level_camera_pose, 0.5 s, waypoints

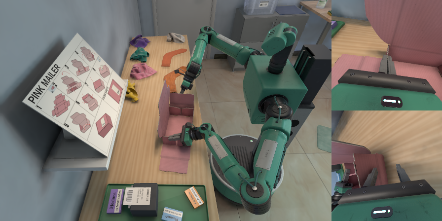R 48 835 977, -44 82 -37, 15 47 87, 56. L -14 867 670, -90 41 16, 17 0 99, 2. Base. Camera 1734, -3 70 72, 100 5 0
R512709494456582463515547587056 L496717418410541516517500599002 B500500500

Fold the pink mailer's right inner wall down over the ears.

R509709479456584469515541590067 L496719417410540515516500599000
